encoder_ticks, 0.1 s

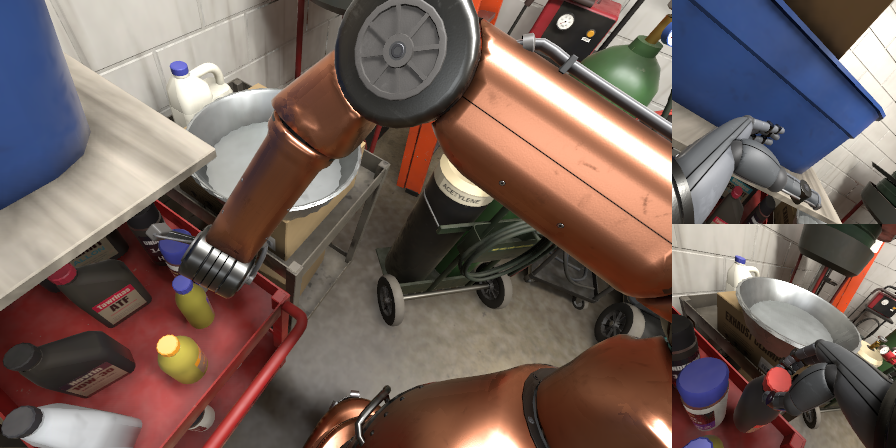R joints 1 73 9 93 68 -61 4, 569 -143 1014, 42 9 -90, 20 -98 -1, 25, tips 12 17 105, 19 55 106, 4 56 106, -10 48 102. L joints 11 36 -10 130 -52 -78 87, 505 131 1319, 37 -93 4, -93 -37 -6, 81, tips 13 10 103, 18 -89 104, 3 -89 105, -11 -90 102. Torso joints 376. Camera 279 47 1545, 22 -54 -82, -82 -55 14
2060,2874,2150,3106,2823,1353,2098,25,12,17,105,19,55,106,4,56,106,-10,48,102,2174,2453,1935,3525,1459,1156,3037,81,13,10,103,18,-89,104,3,-89,105,-11,-90,102,376

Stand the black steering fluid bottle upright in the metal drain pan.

2054,2803,2150,3228,2790,1346,2138,11,16,34,101,18,44,103,3,49,104,-10,48,102,2174,2452,1934,3526,1458,1155,3036,81,13,10,103,18,-89,104,3,-89,105,-11,-90,102,376
